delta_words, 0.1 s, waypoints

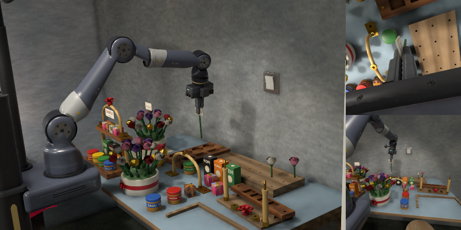R 79 467 1851, -7 98 16, 85 -3 53, 2. Base. Camera 1557, -2 25 97, 100 7 0

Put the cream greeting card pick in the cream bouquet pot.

R left 32 up 32 near 21 ccw 1 open 1 B500500500
